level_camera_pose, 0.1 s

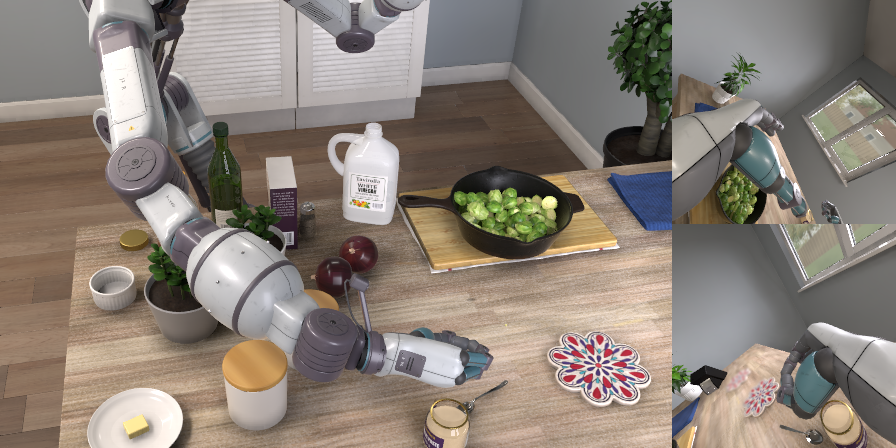R 235 868 824, 67 42 61, 70 -10 -71, 0, tips 24 50 132, 28 64 136, 9 54 86. L 344 558 1623, -14 16 -98, -99 -7 14, 119, tips 21 13 152, 30 -130 154, 6 -130 154. Camera 1067, 1 61 80, 100 -2 0
R559717456567542561570490429000t500500500i500500500m500500500 L586640656486516402401493514119t500500500i500500500m500500500

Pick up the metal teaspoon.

R559718456569541559568490428000t500499500i500500499m500500496 L586639656486516402401494514119
